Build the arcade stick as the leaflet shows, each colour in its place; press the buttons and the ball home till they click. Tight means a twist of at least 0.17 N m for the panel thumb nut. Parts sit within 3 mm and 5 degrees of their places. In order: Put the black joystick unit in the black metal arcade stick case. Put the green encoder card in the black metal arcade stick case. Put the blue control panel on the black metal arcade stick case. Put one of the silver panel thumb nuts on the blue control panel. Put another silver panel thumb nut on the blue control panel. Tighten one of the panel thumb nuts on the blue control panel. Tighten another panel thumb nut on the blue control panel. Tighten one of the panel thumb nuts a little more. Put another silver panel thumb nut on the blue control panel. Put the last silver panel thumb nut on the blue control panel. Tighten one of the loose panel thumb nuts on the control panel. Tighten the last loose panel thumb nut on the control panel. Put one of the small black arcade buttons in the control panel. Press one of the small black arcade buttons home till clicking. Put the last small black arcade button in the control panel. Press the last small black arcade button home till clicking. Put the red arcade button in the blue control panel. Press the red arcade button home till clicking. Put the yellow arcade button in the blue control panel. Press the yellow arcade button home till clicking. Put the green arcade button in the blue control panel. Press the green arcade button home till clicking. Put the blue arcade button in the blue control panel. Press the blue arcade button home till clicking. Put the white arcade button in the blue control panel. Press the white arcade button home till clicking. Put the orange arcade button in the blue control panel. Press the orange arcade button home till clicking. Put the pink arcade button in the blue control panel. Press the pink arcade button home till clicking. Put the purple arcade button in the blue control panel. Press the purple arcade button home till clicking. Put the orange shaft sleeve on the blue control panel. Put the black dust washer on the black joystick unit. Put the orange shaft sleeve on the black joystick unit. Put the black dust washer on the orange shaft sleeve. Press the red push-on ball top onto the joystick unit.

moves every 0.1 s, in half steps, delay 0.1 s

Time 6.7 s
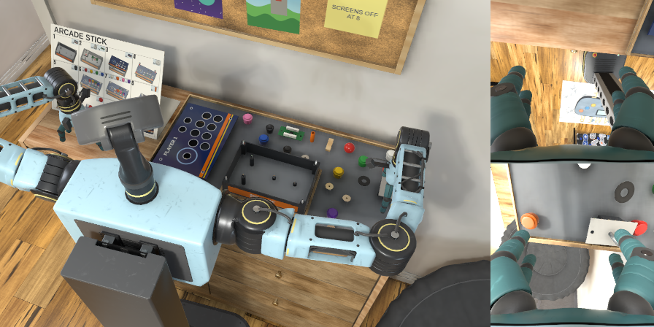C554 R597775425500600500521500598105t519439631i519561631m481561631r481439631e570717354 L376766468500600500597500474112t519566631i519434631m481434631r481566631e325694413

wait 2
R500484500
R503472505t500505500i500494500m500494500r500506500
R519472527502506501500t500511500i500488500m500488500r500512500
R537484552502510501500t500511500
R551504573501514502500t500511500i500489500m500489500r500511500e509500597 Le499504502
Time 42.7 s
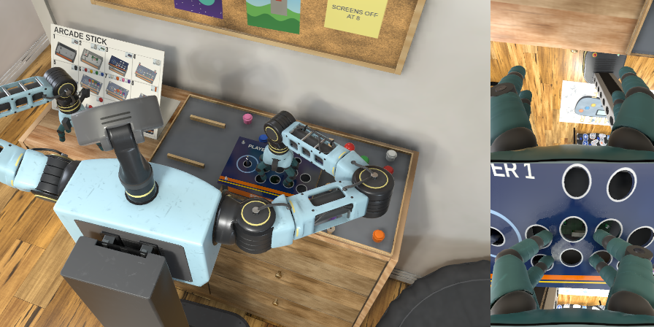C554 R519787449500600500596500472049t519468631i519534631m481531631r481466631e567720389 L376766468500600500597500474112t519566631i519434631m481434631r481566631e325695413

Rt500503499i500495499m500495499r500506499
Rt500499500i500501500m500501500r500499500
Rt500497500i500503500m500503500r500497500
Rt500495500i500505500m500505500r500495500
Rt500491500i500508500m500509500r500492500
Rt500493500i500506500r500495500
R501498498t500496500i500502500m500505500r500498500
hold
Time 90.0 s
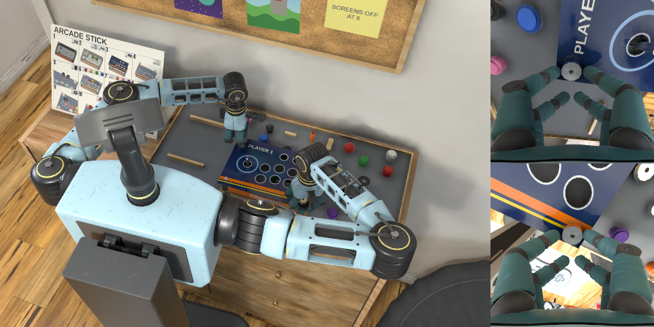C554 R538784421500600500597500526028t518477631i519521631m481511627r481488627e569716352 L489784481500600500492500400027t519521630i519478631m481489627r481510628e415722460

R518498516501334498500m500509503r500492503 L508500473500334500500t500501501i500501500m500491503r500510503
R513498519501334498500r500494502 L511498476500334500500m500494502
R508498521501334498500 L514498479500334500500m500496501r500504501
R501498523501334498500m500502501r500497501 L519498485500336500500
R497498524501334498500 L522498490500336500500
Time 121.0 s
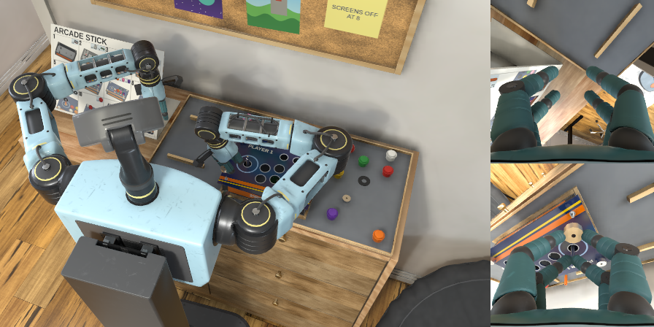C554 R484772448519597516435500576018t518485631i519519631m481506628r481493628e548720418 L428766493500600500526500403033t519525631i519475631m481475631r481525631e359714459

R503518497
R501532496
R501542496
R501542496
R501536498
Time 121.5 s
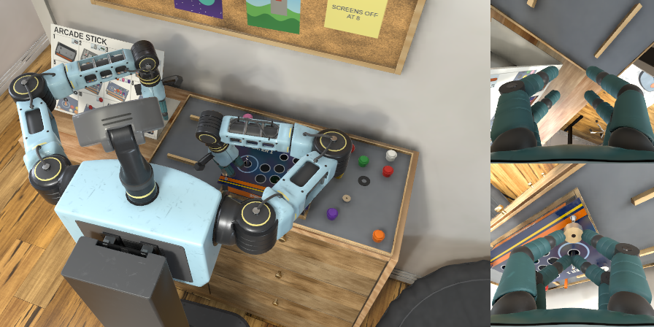C554 R485776448519597516435500576018t518485631i519519631m481506628r481493628e548722418 L428766493500600500526500403033t519525631i519475631m481475631r481525631e359714459

R501528498
R501520498
R501516498
Rt501508498i500484494
hold
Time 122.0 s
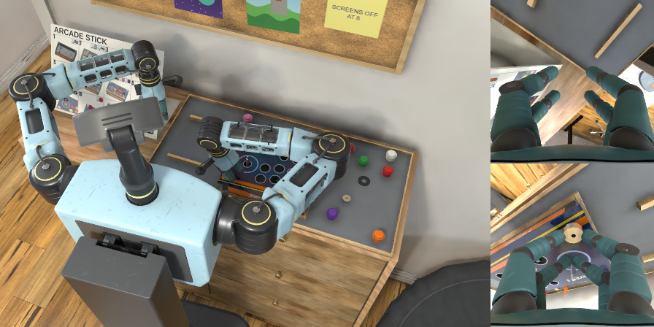C554 R485781449519597516435500576018t518485631i519519631m481506628r481493628e548725418 L428766493500600500526500403033t519525631i519475631m481475631r481525631e359714459

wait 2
Rt500507498i500488496m500497499r500503499
Rt500502500i500496499m500499500r500501500
Rt500499500i500501500m500501500r500499500
Rt500497500i500503500m500503500r500497500
Rt500495500i500505500m500505500r500495500
Rt500491500i500510500m500514502r500487502
Rt500493499i500507500m500515502r500487502
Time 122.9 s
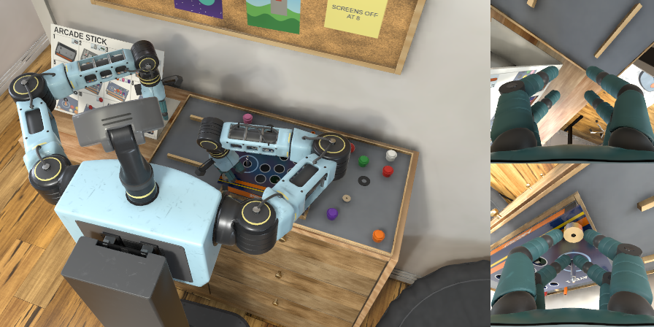C554 R485782448519597516435500576027t519480632i519523631m481510628r481489628e548725418 L428766493500600500526500403033t519525631i519475631m481475631r481525631e359714459

Rt500497499i500501500m500512502r500489502
Rm500507501
Rm500504501r500496501
hold
hold
R499482496t500498500i500502500m500504500r500497500 L504482495500496500500t500503500i500497500m500497500r500502500
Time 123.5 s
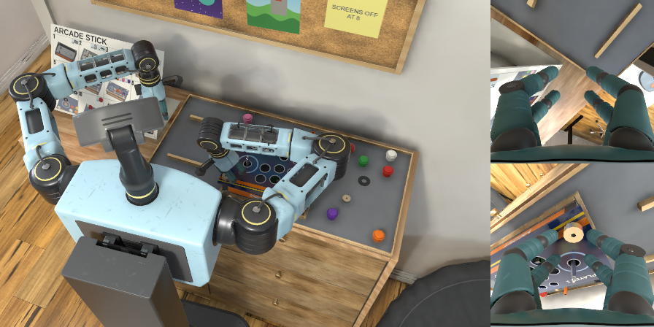C554 R485782448519597516435500576034t519475631i519526631m481524631r481476631e548725418 L428766493500600500526500403033t519525631i519475631m481475631r481525631e359714459

R501460496m500503500 L507468492500486500500t499500500i500499500m500500501r500500501
R506432495 L518462482500464500500i500501500
R518418495500498500500 L529470473500442500500t500499500i500501500m500501500r500499500
R554432493498494501500 L539484466500422500500
R593458488494492505500 L544498463500412500500
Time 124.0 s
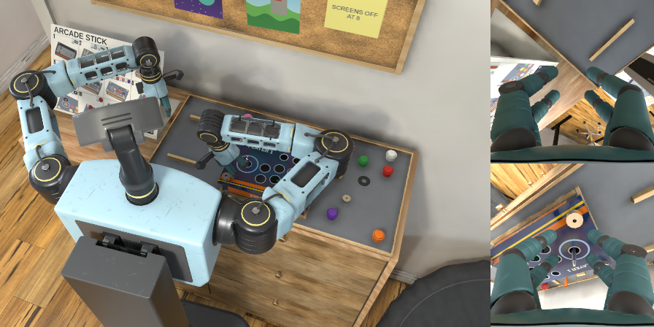C554 R486772448518597516435500576038t519473631i519527631m481527631r481473631e549722417 L431761491500600500544500410034t518525631i519475631m481475631r481525631e361712460

R625486485492488506500 L547506462500408500500
R642506484491488508500 L549512460500408500500
R649516481492486506500e577500360 L547514460500406500500
R651518482492486506500 L547514460500406500500
R649518481492486506500 L545514461500406500500
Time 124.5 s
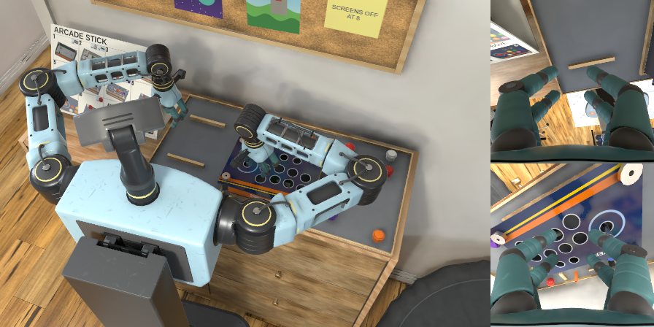C554 R510771446512598512429500570038t519473631i519527631m481527631r481473631e564721398 L440762484500600500587500451034t519525631i519475631m481475631r481525631e366712462

R649520481490486505500 L545514461501406498500
R649520481490486505500 L545514461501406498500
R651520484490486505500 L545514461501406498500e535496508
R649520483492486506500 L543514461500406500500e541494508
R649520483492486506500 L543514461498406499500e540496507
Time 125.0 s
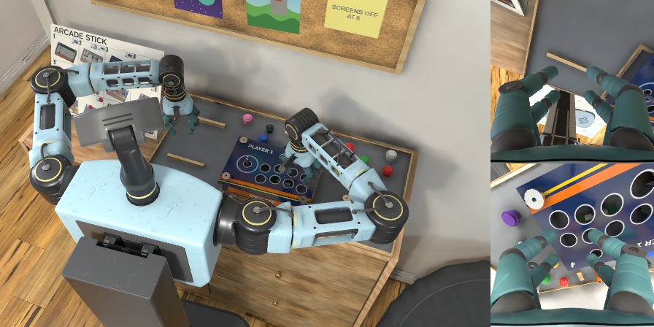C554 R539775443506600507423500563038t519473631i519527631m481527631r481473631e571721373 L449765477500600501599500511034t519525631i519475631m481475631r481525631e373712464

R649520481492486506500 L543514461498404499500e544496507
R647522483492486506500 L545514461501404498500
R636536484493486504500 L545514461501406498500
R619552485493488504500 L542514462501406498500
R584562489 L542514462500406500500
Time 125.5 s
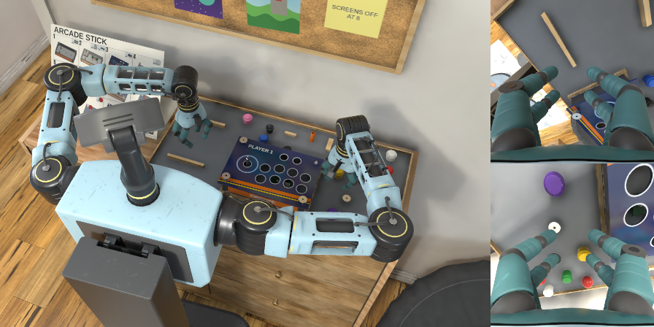C554 R567780440500600502417499556038t519473631i519527631m481527631r481473631e571720363 L458768470500600501574500568034t519525631i519475631m481475631r481525631e381711465

R548560493 L542514462498406499500
R518544497 L543514461498406499500
L543514461499406498500
L543514461501406498500
L543514461501406498500
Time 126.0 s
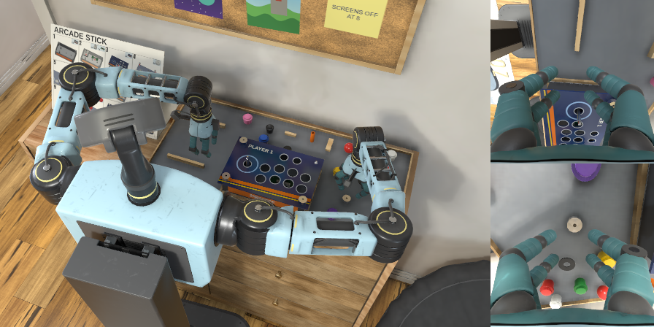C554 R575789439500600500416500554038t519473631i519527631m481527631r481473631e571722363 L467771463500600500520500598034t519525631i519475631m481475631r481525631e389711465

L543514461500406500500
L542514462500406500500
L542514462500406500500
L542514462501406498500
L543512461501406498500
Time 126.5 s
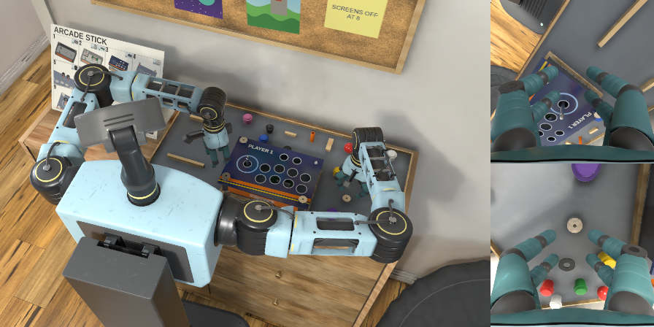C554 R575789439500600500416500554038t519473631i519527631m481527631r481473631e571722363 L476774456499600500459499591034t519525631i519475631m481475631r481525631e399711465

L542512462501410498500
L534510468501424498500
L526508476501442498500
L513504485501464498500
L505502491
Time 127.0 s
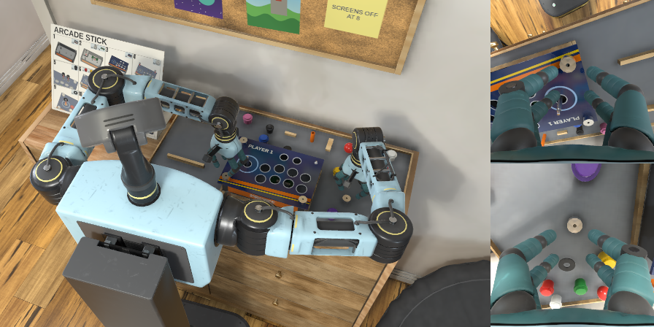C554 R575789439500600500416500554038t519473631i519527631m481527631r481473631e571722363 L483776450500600501419499559034t519525631i519475631m481475631r481525631e408712463

hold
hold
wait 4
R496498499
R494498500
hold
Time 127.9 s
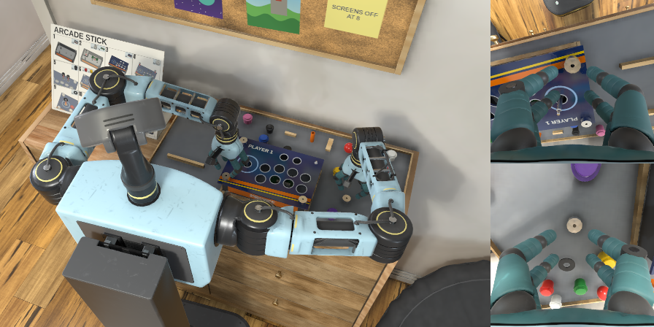C554 R575789439500600500416500554038t519473631i519527631m481527631r481473631e571722363 L484777449500600501416500555034t519525631i519475631m481475631r481525631e408712462

R496498499
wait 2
R496508501
R495522503
R495538503500498500500
R496550501
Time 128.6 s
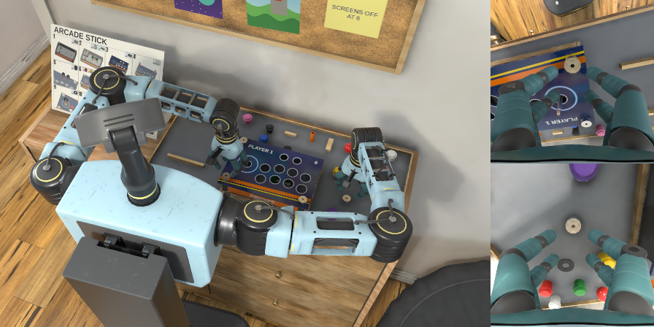C554 R575791440500600500416500554038t519473631i519527631m481527631r481473631e571722364 L484777449500600501416500555034t519525631i519475631m481475631r481525631e408712462

R496548499
R497538497
R497522497
hold
hold
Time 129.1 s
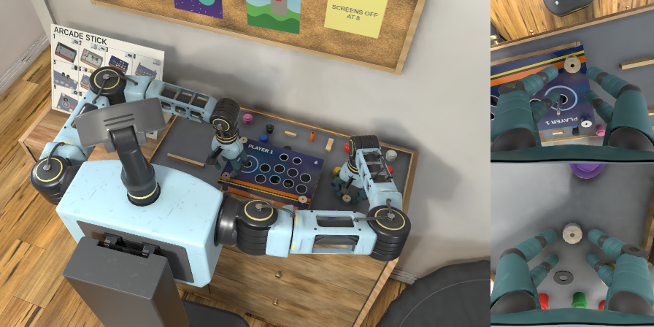C554 R574799440500600500415500553038t519473631i519527631m481527631r481473631e571724365 L484777450500600501416500555034t519525631i519475631m481475631r481525631e408712462

Rt500506500i500494500m500494500r500506500
R498498499t500512500i500488500m500488500r500512500
Rt500512500i500487500m500488500r500512500
Rt500502499i500497499m500497499r500503499
Rt500504498i500492497m500495498r500506498
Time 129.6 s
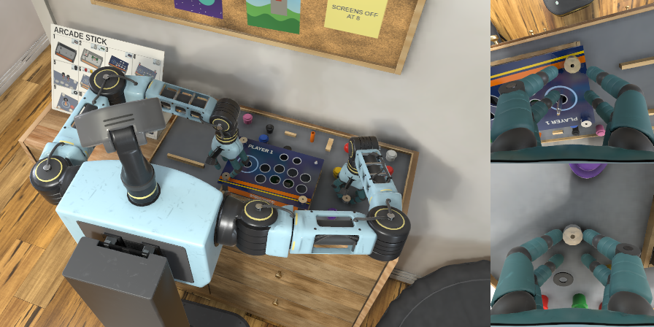C554 R574799440500600500415500553022t519482631i519520632m481518631r481482631e571724366 L484777450500600501416500555034t519525631i519475631m481475631r481525631e408712462

Rt500507497i500487495m500491496r500509496
Rt500508497i500487495m500490496r500510496
Rt500509497i500487495m500492497r500508497
hold
Rm500498500
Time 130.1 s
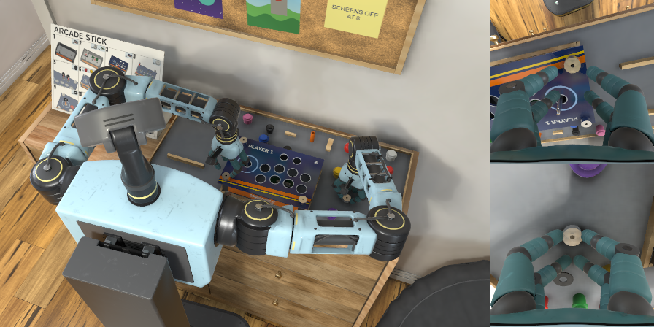C554 R575799440500600500415500553019t519482630i519518631m481508627r481492627e571724366 L484777449500600501416500555034t519525631i519475631m481475631r481525631e408712462

Ri500487496r500501500
hold
hold
R496482499
R496462499
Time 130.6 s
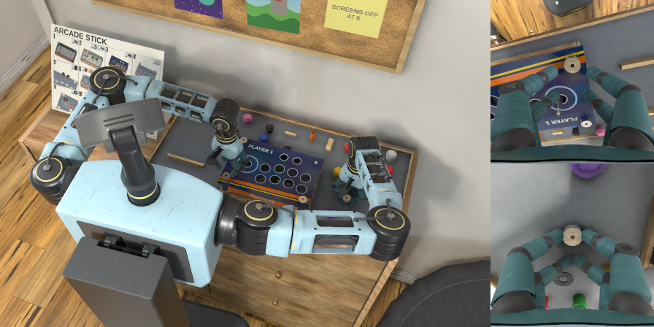C554 R575799440500600500415500553019t519483630i519518631m481507627r481493627e571724366 L484777449500600501416500555034t519525631i519475631m481475631r481525631e408712462

R494434500500494500500
R491418503500484500500
R480418511500462500500
R467430520500438500500
R457450525500420500500e503492526
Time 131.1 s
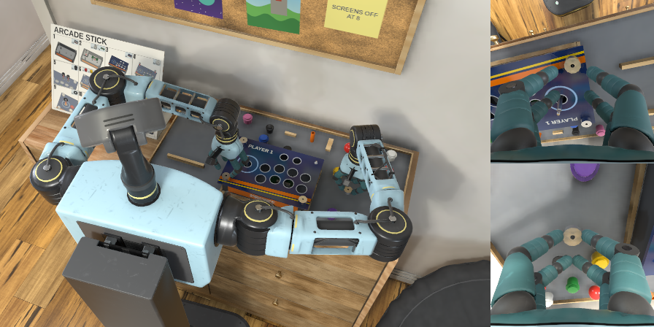C554 R573787441500600500410500543019t519483630i519518631m481507627r481493627e571722364 L484777449500600501416500555034t519525631i519475631m481475631r481525631e408712462

R454464528501412498500e501492532
R454474528501408498500
R454478528500408500500
R454480528498408499500
R452480528500408500500
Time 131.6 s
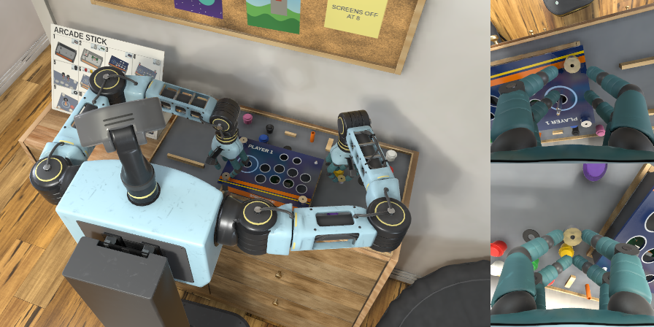C554 R565781446500600500401500487019t519483630i519518631m481507627r481493627e571721369 L484777450500600501416500555034t519525631i519475631m481475631r481525631e408712462

R452480530500408500500
R452480530500406500500
R452480530500406500500
R452480528500406500500
R452480528500408500500
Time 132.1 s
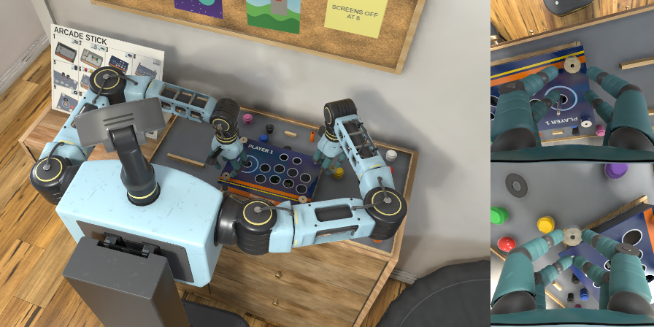C554 R556777452500600500427500432019t519483630i519518631m481507627r481493627e570721376 L484777450500600501416500555034t519525631i519475631m481475631r481525631e408712462

R452480528502408501500e493496538
R454480528502410499500e492490541
R457480527502412499500
R462484522501426498500
R470486516500444500500
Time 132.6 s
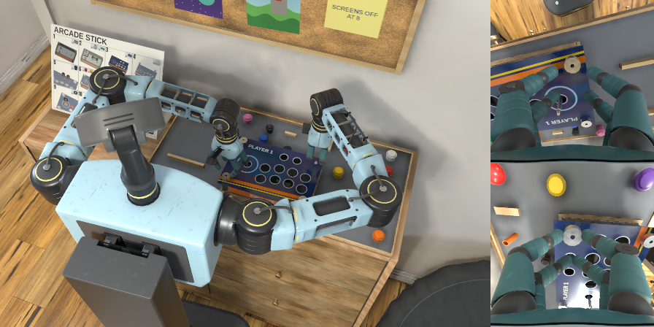C554 R548774458500600500479500402019t519483630i519518631m481507627r481493627e569720383 L484777449500600501416500555034t519525631i519475631m481475631r481525631e409712462

R481492509500464500500
hold
hold
hold
R496498499
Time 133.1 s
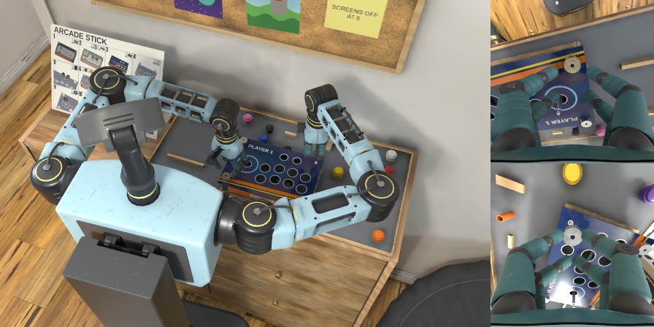C554 R545773460500600500499500400019t519483630i519518631m481507627r481493627e568720386 L484777449500600501416500555034t519525631i519475631m481475631r481525631e409712462

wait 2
R498500499
R498504501
R498518501
R498532499
R498540499
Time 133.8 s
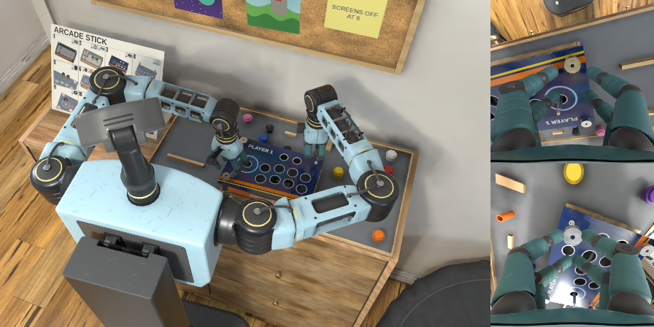C554 R545774460500600500499500400019t519483630i519518631m481507627r481493627e568720387 L484777449500600501416500555034t519525631i519475631m481475631r481525631e409712462

R499542498
R499534498
R497526497
R497520497t500508498i500486495
R496516499
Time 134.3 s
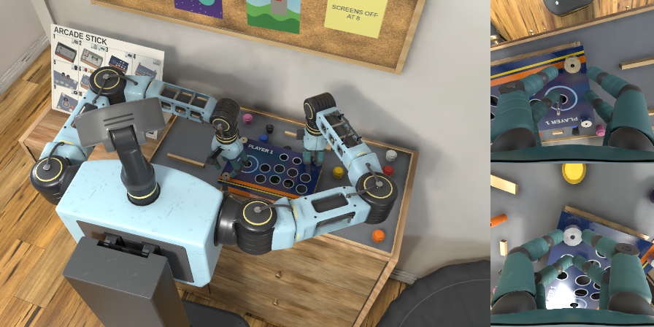C554 R545781460500600500499500400019t519483630i519518631m481507627r481493627e568722387 L484777449500600501416500555034t519525631i519475631m481475631r481525631e409712462

hold
hold
hold
hold
hold
L496512499
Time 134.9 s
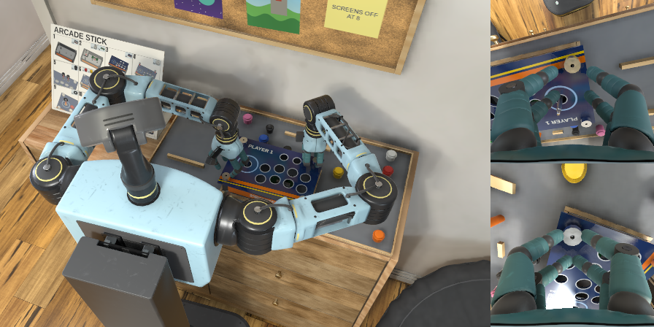C554 R545783460500600500499500400019t519482631i519518631m481507627r481493627e568723387 L484777450500600501416500555034t519525631i519475631m481475631r481525631e409712462

L496528501
L496540501
L496542501
L496532499
hold
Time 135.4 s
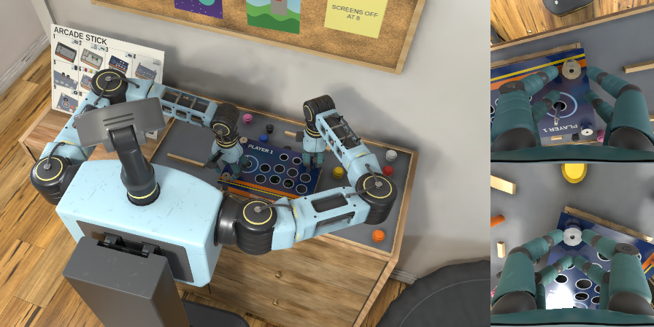C554 R545783460500600500499500400019t519482631i519518631m481507627r481493627e568723387 L483782450500600501416500555034t519525631i519475631m481475631r481525631e409714463

hold
hold
hold
Rt499510497i500484494m500497499r500504499 Lt500494500i500506500m500506500r500494500
Rt499512496i500481492m500493497r500507497 Lt500498500i500502500m500502500r500498500
Ri500480492 Lt500495499i500508498m500509498r500491498
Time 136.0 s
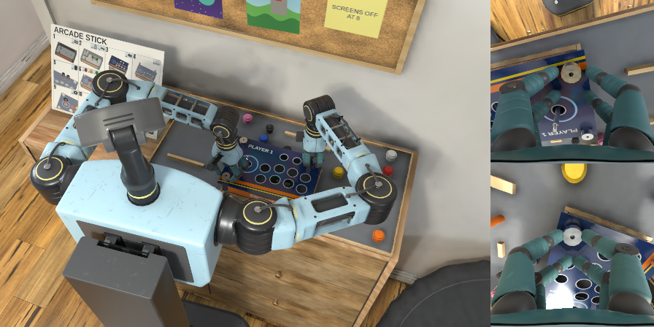C554 R545783460500600500499500400019t519483631i519518631m481507627r481493627e568723387 L483784450500600501416500555029t519522631i519477631m481477631r481523631e409715463

Rt500513495i500478491m500492496r500508496 Lt500495500i500505500m500505500r500495500
Lt500496500
Lt500496501i500498501m500503501r500497501
Lt500499500i500501500m500501500r500499500
Lt500495498i500510497m500507497r500493497
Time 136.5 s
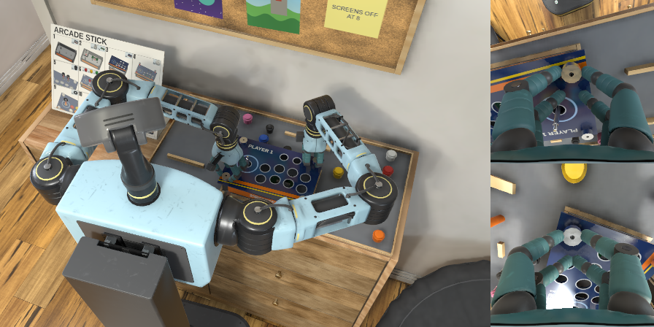C554 R545783460500600500499500400018t518483631i519518631m481506627r481494627e568723387 L483784450500600501416500555023t519518631i519479631m481483631r481517631e409715463

L498500499t500491496i500518493m500514494r500486494
Lt500488495i500521491m500517492r500483492
R498498499500508500500 L498500499498508499500i500520492m500512495r500488495
R499500504500548500500 L502498494498548499500t500488496i500520492m500508497r500492497
R501500511500594500500 L508498488500596500500
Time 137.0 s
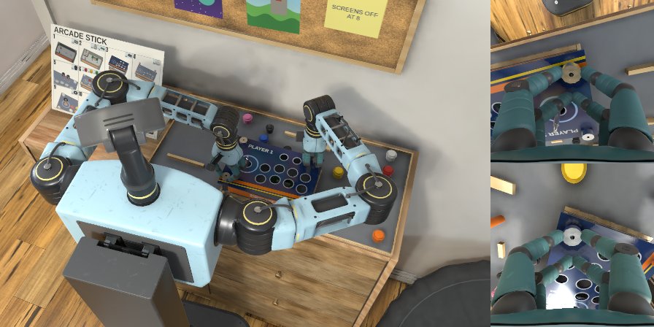C554 R545783460500600500497500400018t518483631i519518631m481506627r481494627e568723387 L483784450500600500418500557019t519516630i519481631m481494627r481506627e409715463

R504502516500632500500 L510498480500634500500
R508500517500650500500e494498519 L509498476500654500500
R512500516500658500500 L504498472500662500500e509500497
R517500513500662500500 L498498470500666500500
R521500508500662500500 L492498471500666500500
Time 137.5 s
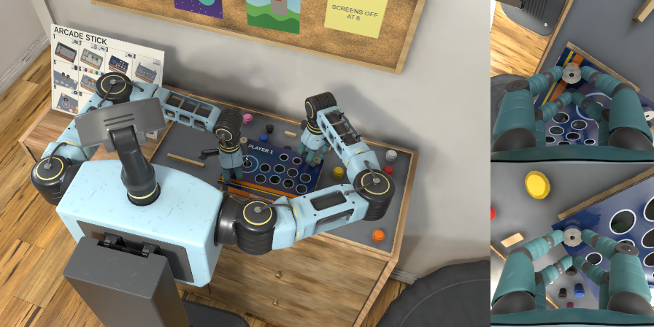C554 R547783463500600500422500437018t518483631i519518631m481506627r481494627e567723389 L485784447500600500491500600018t519517631i519482630m481494627r481506627e411716462

R522500504502662501500 L487500473500666500500
R523500499502662501500 L482500476500666500500
R523500494502662501500 L477500479500664500500
R520500487500662500500 L473498484500664500500
R520500483500662500500 L470498487500664500500
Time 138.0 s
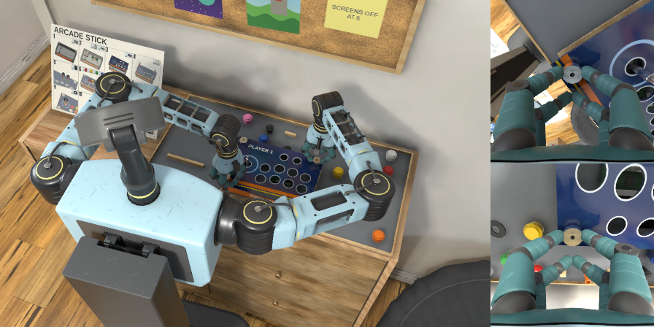C554 R551784464500600500408500538018t518483631i519518631m481506627r481494627e567723389 L483784442500600500585500553018t519517631i519483630m481494627r481506627e411716462

R514500479500662500500 L469498493500666500500
R512500474500662500500e507500477 L469498499500666500500
R506498473500662500500e507498477 L469500506500666500500
R502498471500662500500e506496479 L472498510500664500500
R496500472500662500500e506496481 L475498515502664501500t499487495i500517493
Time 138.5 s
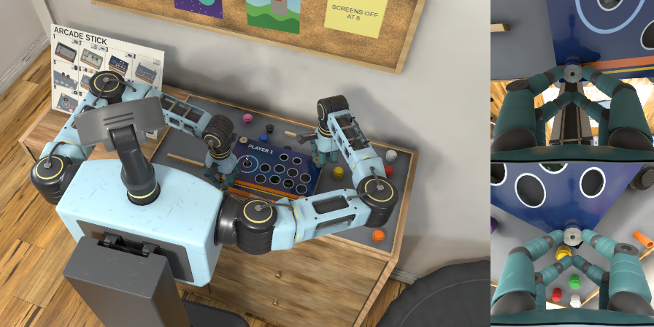C554 R554784460500600500489500599018t518483630i519518631m481506627r481494627e568724385 L479784442501600500586499449018t519517631i519483630m481494627r481506627e406716463

R491500472500662500500 L480498519502664501500
R485500475500662500500 L485498523502666501500
R481498478500662500500 L491498524501666502500
R478500483500662500500 L497498524499666502500
R475500486500662500500 L501498523500666500500
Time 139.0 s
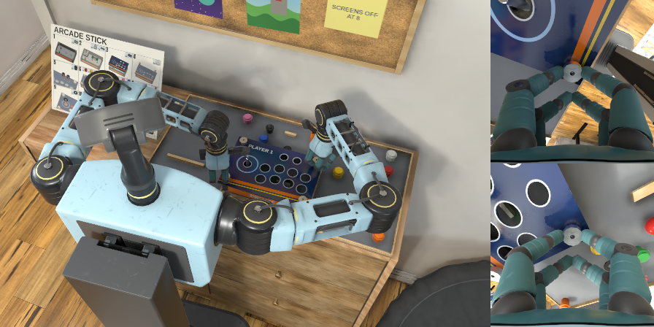C554 R552784456500600500582500557018t519483631i519518631m481506627r481494627e569724381 L477784446500600500495500400018t519517631i519483631m481494627r481506627e403717464

R473498492500664500500i499479492e499502504 L506498521500664500500
R473498498500664500500i499479492e497502512 L511498518500664500500
R474498503499662502500i499480492e497498516 L514498515502664501500
R475500507499654502500i499480492 L518498509502658501500e518498495
R482500505500614500500i499480492 L513498506501618498500
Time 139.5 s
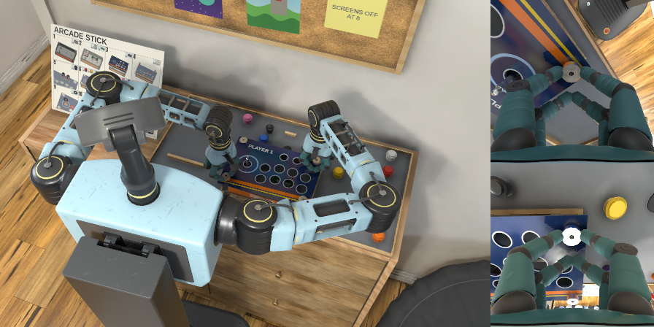C554 R548784456500600500590500456018t518482631i519517631m481506627r481494627e569724382 L479784450500600500409500458018t518516630i519482631m481494627r481506627e404717464

R489498503500570500500i499480492 L508498502500570500500
Ri499480492 Li500520492
Ri499480492
Ri498480492
Ri498480492
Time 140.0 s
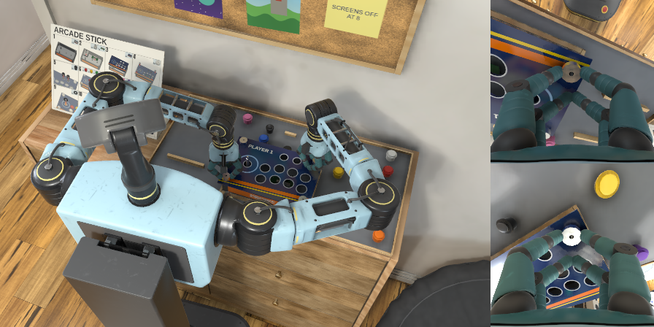C554 R546784457500600500565500424018t518482631i519517631m481506627r481494627e569724383 L481784451500600500400500498018t518516630i519482631m481494627r481506627e406717464

Rt500511497i499485494m500494498r500506498 Lt500491497i500515495m500506497r500494497
R497500497t500504499i500495498m500498499r500502499 Lt500497499i500505498m500502499r500498499
R497502495500490500500t500499500i500501500m500501500r500499500 L494498500500492500500t500501500i500499500m500499500r500501500
R502502492500450500500t500497500i500503500m500503500r500497500 L488498499501452498500t500503500i500497500m500497500r500503500
R510500488500402500500t500496500i500504500m500504500r500496500 L481498494501404498500t500504500i500496500m500496500r500504500
R516498488500364500500 L476498491500366500500
R520498489501346498500t500500499m500507502r500493502 L475500486500346500500t500501500
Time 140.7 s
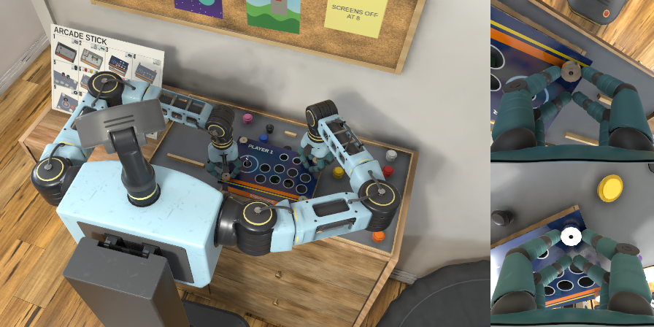C554 R547784456500600500578500437024t519479631i519519631m481509627r481491627e569724383 L480784450500600500402500480024t518519631i519478631m481491627r481509627e405717464

R523498494501338498500t500501500m500509503r500491503 L478500481500338500500t500501500i500501500m500493502r500507502
R523500499501336498500i500501500m500509503r500491503e501496498 L481500478500336500500m500491503r500509503
R524498505499334498500m500507502r500493502e499496504 L486500475498334499500t500501500m500491503r500509503
R522498511501334498500r500495501e499492512 L493498473498334499500m500494502r500507502
R516498515500334500500m500503501 L498500472498334499500t500501500m500496501
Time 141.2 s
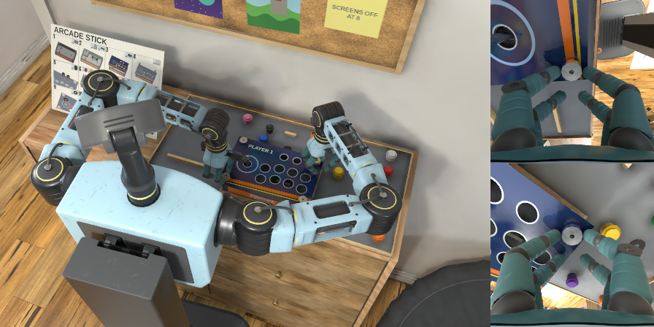C554 R551784455500600500593500536027t519478631i519522631m481519630r481481630e569724381 L476784447500600500468500405027t518521631i519478631m481483630r481517630e403716464

R513498520500334500500 L504498472500336500500e518494495
R508498521500336500500 L509498476500336500500
R503498524501336498500 L513498477500334500500
R497498524501336498500 L518498482500334500500m500499500
R491498524501334498500 L520500487500334500500
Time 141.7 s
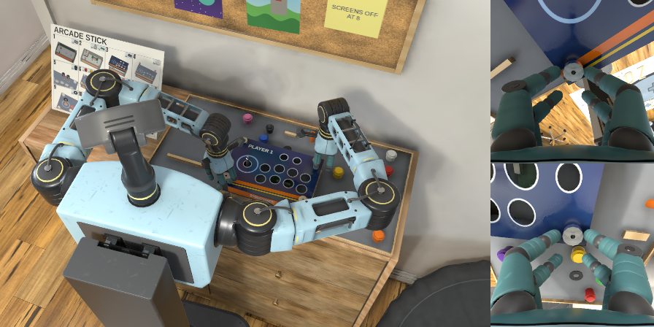C554 R554784459499600500511500599027t519478631i519522631m481522631r481479631e569724384 L477784443500600500570500428027t518522631i519478631m481479631r481521631e405715464

R486498521501334498500e492498527 L523500494500334500500
R480498519501334498500 L523500499500334500500
R477498514501334498500 L522498502500336500500
R474498509501334498500 L521498506500336500500
R472498504500334500500 L517498513500336500500
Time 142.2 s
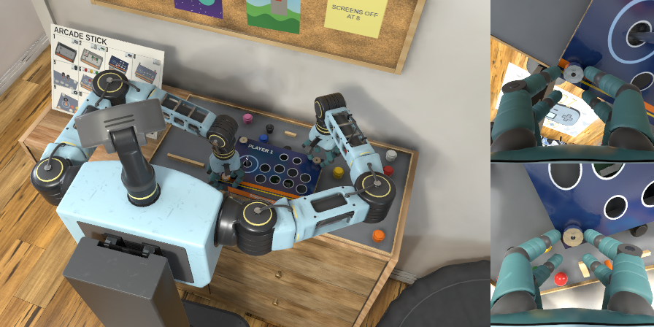C554 R552784464500600500417500555027t519478631i519522631m481522631r481478631e567724388 L482784442500600500596500529027t518522631i519478631m481478631r481521631e410715462

R471498498500336500500e497498512 L514500517500334500500
R473498494500336500500e498496506 L508500521500334500500
R472498488501336498500e500496500 L503500524502334501500
R475498484501334498500e501498496 L499498525502334501500
R479498479501334498500e503500490 L493498523500336500500
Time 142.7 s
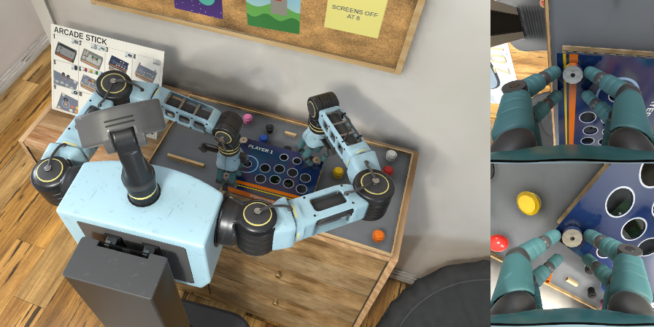C554 R548784464500600500412500452027t519478631i519522631m481522631r481478631e567724389 L485784445500600500518500598027t518522631i519478631m481478631r481521631e412714462

R486498475500334500500e504500487 L489498522501336498500
R491498474500344500500t500505500i500495500m500495500r500504500e505500483 L484498520501342498500t500496500i500505500m500504500r500496500
R494498479500384500500e503498488 L485498514500382500500
R495500488501430498500t500501500i500495500m500494500r500504500 L490500507500430500500t500496500i500505500m500504500r500496500
Ri500495500m500495500r500504501 Lt500496500i500500499m500504500r500496500
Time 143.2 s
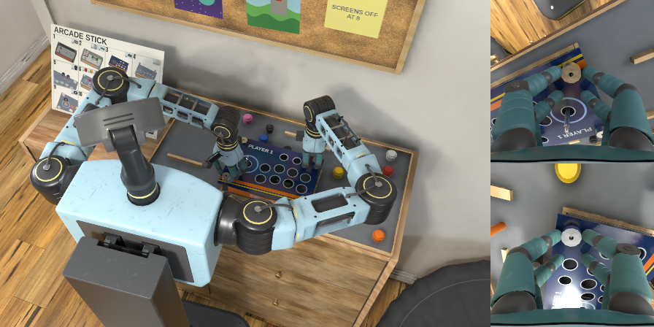C554 R545784460500600500497500400022t519481632i519519631m481519631r481481631e568723387 L484784449500600500424500566023t518519631i519480631m481480631r481519631e410712462

Rt500502500i500498500m500499500r500502501 Lt500496500i500500499m500504500r500496500
Rt500508498i500493497m500493497r500506498 Lt500498499i500506498m500503499r500497499
Rt500512496i500486494m500487494r500513494 Lt500495497i500515495m500509496r500491496
Rt500515494i500480491m500482492r500517492 Lt500490496i500522492m500515493r500485493
R498498499500508500500t500513495m500487494r500513494 L499498498500508500500t500489496i500522491m500515493r500485493
